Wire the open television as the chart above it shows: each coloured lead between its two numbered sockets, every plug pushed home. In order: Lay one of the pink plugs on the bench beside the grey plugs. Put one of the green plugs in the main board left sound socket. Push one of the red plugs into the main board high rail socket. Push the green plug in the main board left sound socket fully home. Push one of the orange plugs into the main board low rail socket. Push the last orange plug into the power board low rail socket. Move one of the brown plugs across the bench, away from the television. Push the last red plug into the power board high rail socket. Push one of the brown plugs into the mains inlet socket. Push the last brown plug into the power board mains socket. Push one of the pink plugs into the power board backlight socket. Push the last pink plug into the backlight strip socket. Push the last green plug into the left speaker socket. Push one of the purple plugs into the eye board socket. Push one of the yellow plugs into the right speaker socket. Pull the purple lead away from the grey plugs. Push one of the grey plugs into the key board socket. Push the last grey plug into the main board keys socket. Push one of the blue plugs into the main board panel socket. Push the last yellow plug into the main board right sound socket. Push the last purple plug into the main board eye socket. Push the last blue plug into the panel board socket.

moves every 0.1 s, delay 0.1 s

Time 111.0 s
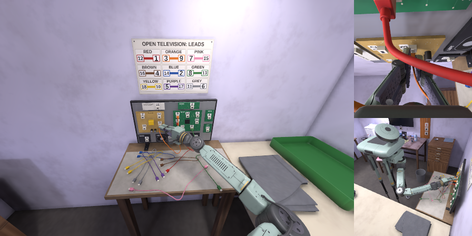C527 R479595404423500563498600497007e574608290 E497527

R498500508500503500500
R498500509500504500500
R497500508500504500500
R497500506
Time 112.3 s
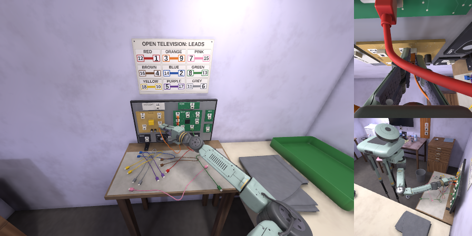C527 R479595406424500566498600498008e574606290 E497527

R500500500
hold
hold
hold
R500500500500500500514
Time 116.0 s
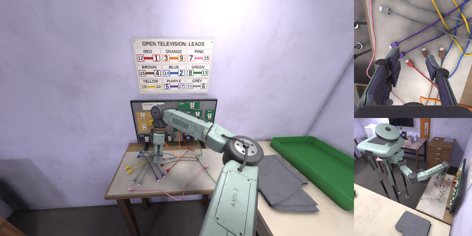C527 R475617368494599487485512598046e549566318 E497527

R495524506506475496500
R497517503504484498500
R498508502502493499500
hold
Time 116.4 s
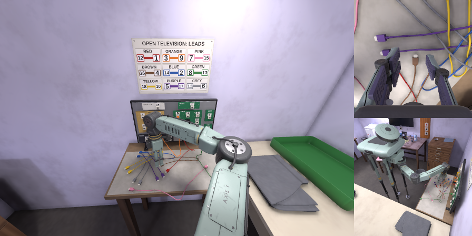C527 R473626371503600493455507589046e545569321 E497527

R500500500
hold
R501500500500501500478
R503505502502501501500
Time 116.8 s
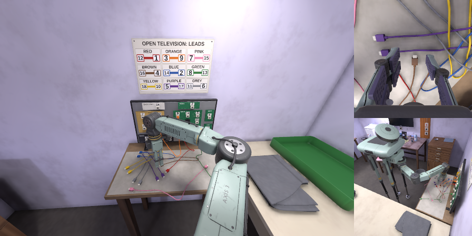C527 R473627371503600494455507589046e544570322 E497527

R506511503503502502500
R509515504504503502500
R510518505504503502500
R509515504
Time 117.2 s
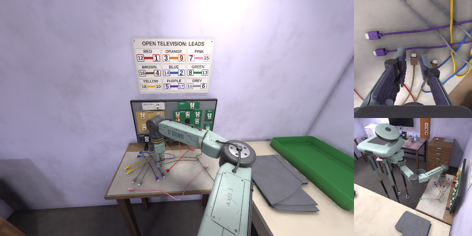C527 R476631372501600498458502591024e548572320 E497527

R506510503501501501500
R503505501
hold
R500500500
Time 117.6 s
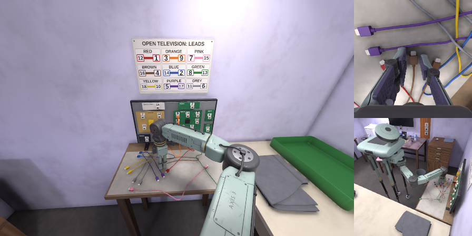C527 R478635373499600500459500591024e551575318 E497527

R500500500500500499476
hold
hold
hold
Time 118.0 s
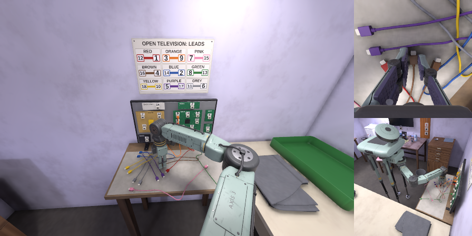C527 R478635373500600500459500591014e550575319 E497527

hold
hold
R500499500
R501493501e500493499
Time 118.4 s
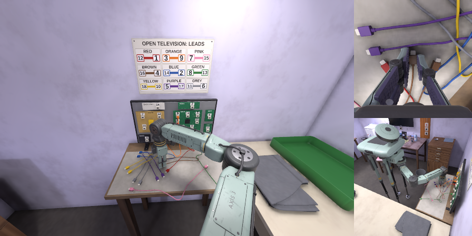C527 R478635373500600500459500591013e550575319 E497527

R501486501e501491498
R502482501e501491498
R502482501e501492498
R502488501e500494499
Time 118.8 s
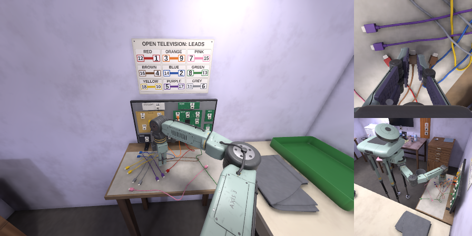C527 R479630373500600500459500591013e550572318 E497527

R500495500e500496499
hold
hold
R501496496500498500500
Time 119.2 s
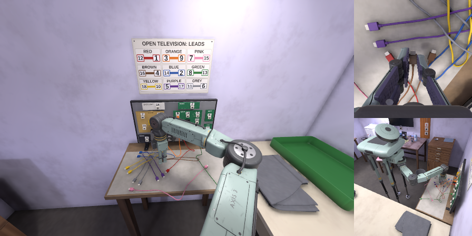C527 R479627374500600500459500591013e550570318 E497527

R503492489500497500500
R507488476500494500500
R512489466499491501500
R520495462498488501500e528499476
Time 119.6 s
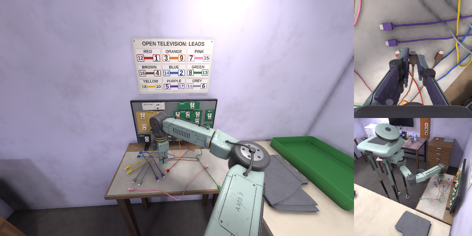C527 R481624367500600501453500588013e554569315 E497527

R528504463498487500500e530501472
R537514470498486499500
R539521478498487500500
R532524484498490500500
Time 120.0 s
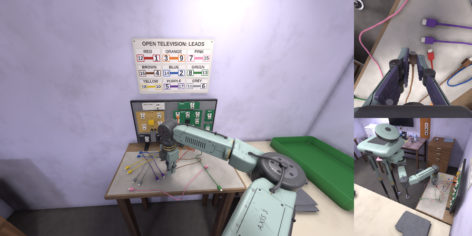C527 R494627353500600499437501578013e566570304 E497527

R520522488498494499500
R508516492499497499500e506506493
R501510495e502500497
Re501500499
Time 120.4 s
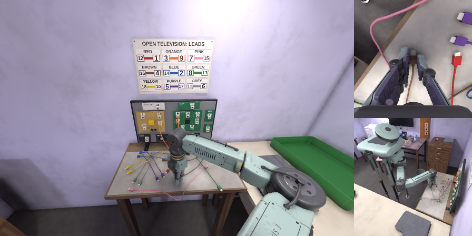C527 R501635348500600497431503572013e573577296 E497527

R500501500500500500510
hold
hold
hold
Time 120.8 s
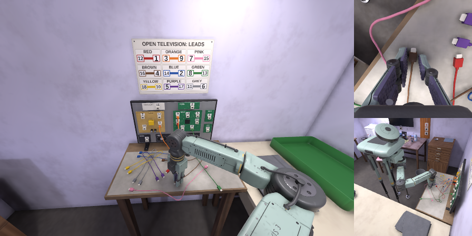C527 R501636348500600497431503572023e573577296 E497527

R500498500
R501489501
R502480502
R503476503
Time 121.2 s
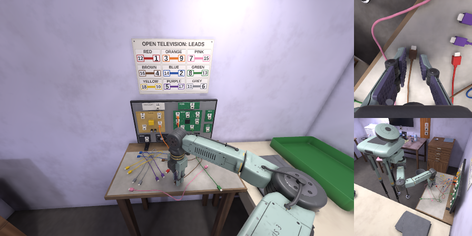C527 R501633348500600497431502572023e573576296 E497527

R502478502e499488499
R501486501e499490499
hold
hold
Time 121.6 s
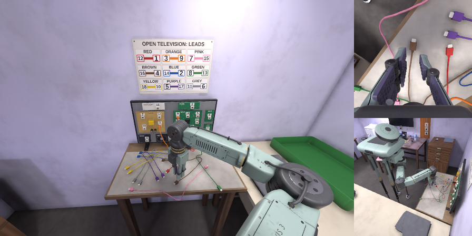C527 R502625349500600497431502572023e573571296 E497527

hold
R496498505499499501523
R491495511498497502500
R481493520497495505500
R473494527495493507500
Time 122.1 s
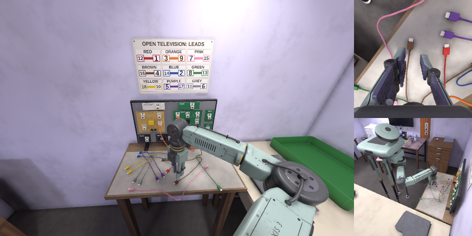C527 R500624351499600496429502571029e571572298 E497527

R473500528495493506500e476508529
R477505524496494505500e478507524
R486509515498496503500e487507514
R494510506499499502500e495505505
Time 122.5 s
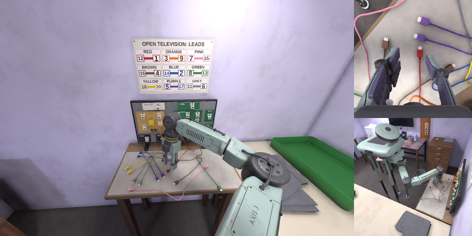C527 R490624362491599488423501564046e562575309 E497527

R499506501500500501500e500502500
Re501501499
hold
hold
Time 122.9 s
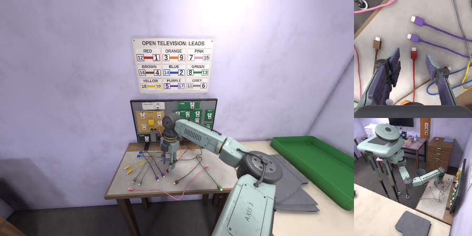C527 R488626363490599487422500562046e560576311 E497527

R501506502500500500478
R502513505500501500500
R504519506
R505520507
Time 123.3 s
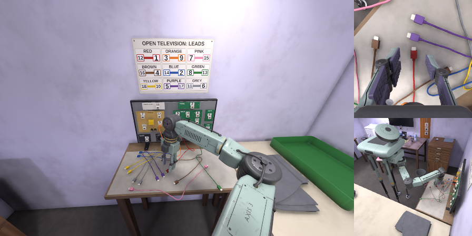C527 R489628364490599487422500563042e560577311 E497527

R504516505
R502510503
R501504501
hold
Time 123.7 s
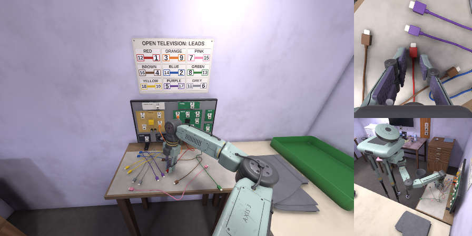C527 R490635366490599487422500563024e561581311 E497527

R500501500501500500476
hold
hold
hold
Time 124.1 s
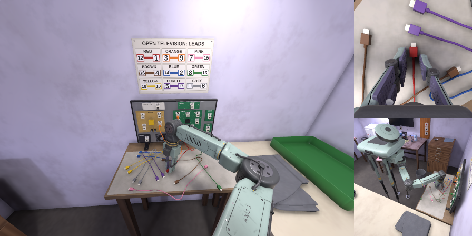C527 R490635366490599488422500563021e561581311 E497527

R500500500
hold
R500499500
R499492499
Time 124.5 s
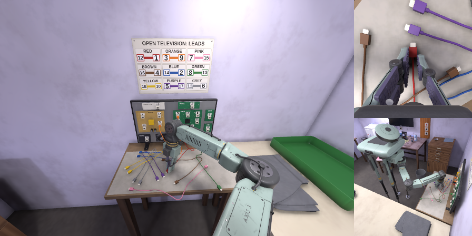C527 R490635366490599488422500563013e561581311 E497527

R498484497e499488500
R497481496
R497482497
R498489498
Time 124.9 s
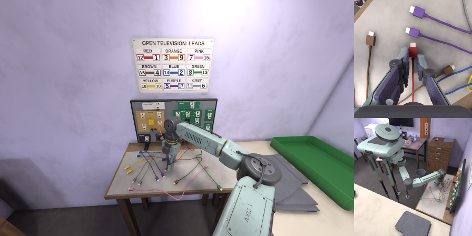C527 R490630365490599488423500563013e561578311 E497527

hold
hold
hold
R500500500
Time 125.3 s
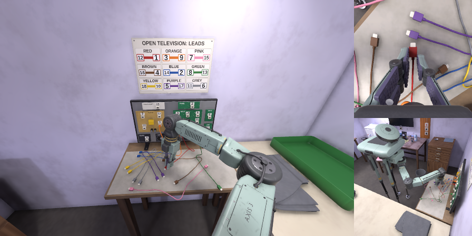C527 R489627365490599488422500563013e561577311 E497527

R500496500500503500500
R500491500500508500500
R497485495500513500500
R491481487499516500500
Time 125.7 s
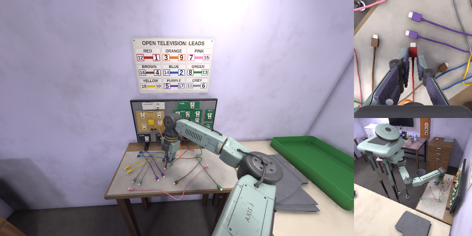C527 R489625365489599488426500567013e561576310 E497527

R485480479499516500500e504485494
R481482474500515500500e503483494
R481479478500518500500
R484474490499526501500
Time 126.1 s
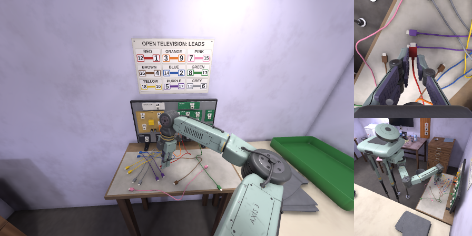C527 R483618357487599491443500582013e562571308 E497527

R488468502499533501500e495474497
R491463509499538501500e494468495
R493462512499540500500e492467495
R493462513500541500500e491476498
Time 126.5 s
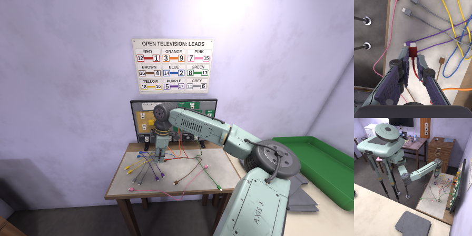C527 R478605356484599497485500599013e561560306 E497527

R493465516500541500500e489483502
R495468520500541501500e488492507
R497473525500540501500e485491509
R499478532501541500500e482495513
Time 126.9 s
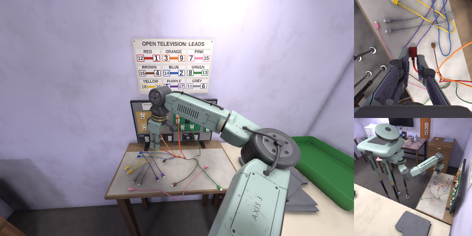C527 R475590363484599507543501590013e556552307 E497527

R500482536501542499500e478492513
R500483537501542500500e475486511
R500484537501539500500e473488512
R500484537501536500500e471495515
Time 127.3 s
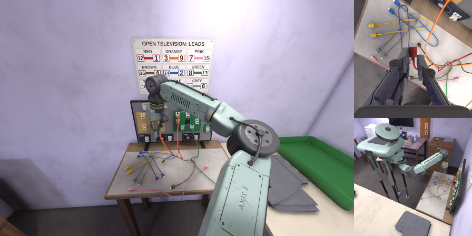C527 R475581377491598515587501549013e547548312 E497527

R500489535501530499500
R500493533501520499500
R500496527502511499500
R500499519
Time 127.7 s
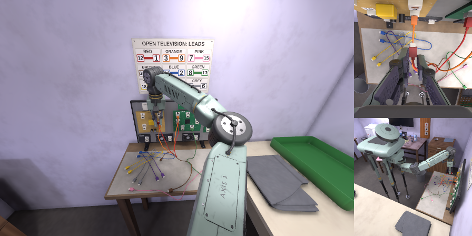C527 R475576392498598517600500508013e534546319 E497527

R500500511501501500500
hold
hold
R500500500
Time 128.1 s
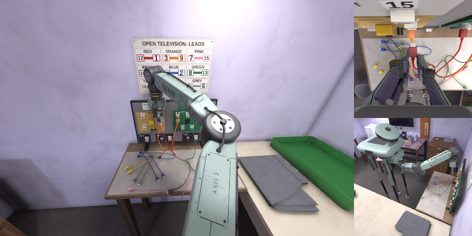C527 R475576397499598518600500504013e530546321 E497527

hold
hold
hold
hold
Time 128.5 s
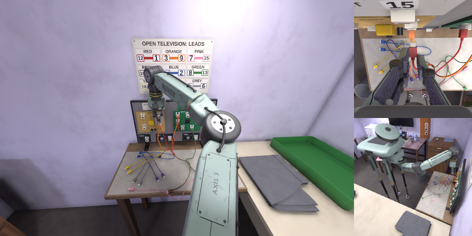C527 R475576397499598519600500504013e530546321 E497527

hold
hold
hold
hold
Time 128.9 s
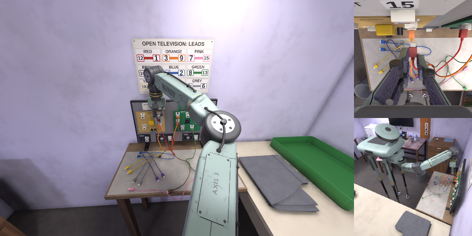C527 R475576397499598519600500504013e530546321 E497527

hold
R499500501
R499500503500499500500
R498499505
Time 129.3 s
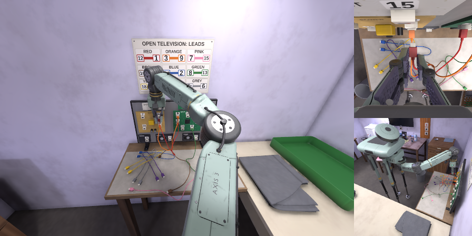C527 R475576397499598519600500504013e530546321 E497527

R498499506500499500500
R498500506
R499500506
R500500506
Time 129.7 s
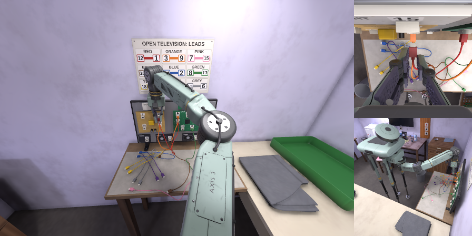C527 R474575400499598518600500506013e527547322 E497527

R500500505
R500500505
R499500505
R499500505
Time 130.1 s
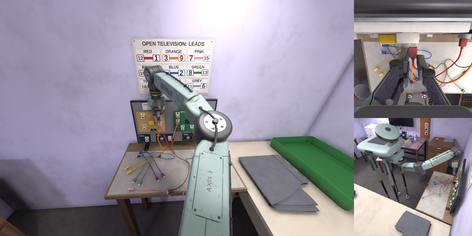C527 R474575402499598518600500506013e525547323 E497527

R500500505
R500500505
R500500504
R500500505
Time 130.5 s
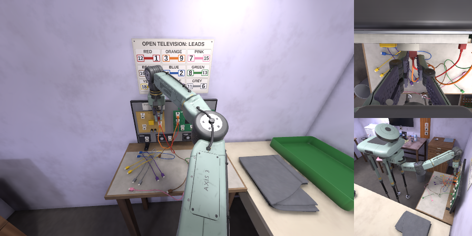C527 R474575404499598518600500506013e523548324 E497527

R500500506
R499500507
R499501507
R499501508
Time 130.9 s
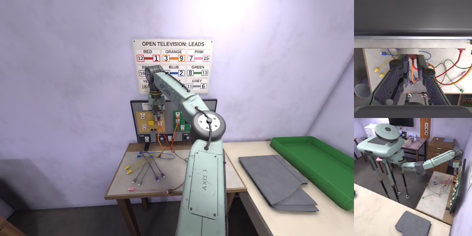C527 R474575404499599517600500506013e521548324 E497527

R500501507
R499501507
R499501508
R499501509
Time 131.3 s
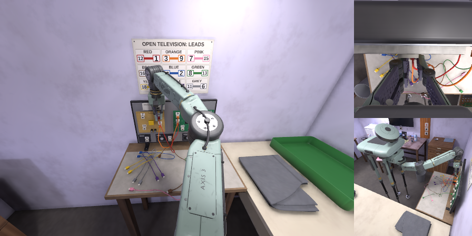C527 R474575405499599517600500506013e520548325 E497527

R499501510
R500502501500500500500
R499501501502500500500
hold
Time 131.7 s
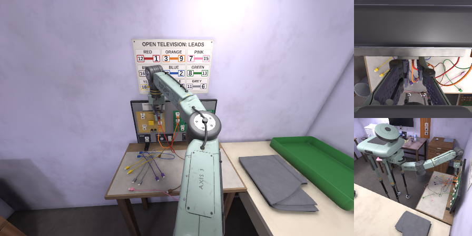C527 R474575406499599516600500506013e519548325 E497527

R499501502
hold
hold
R499501501502500501510
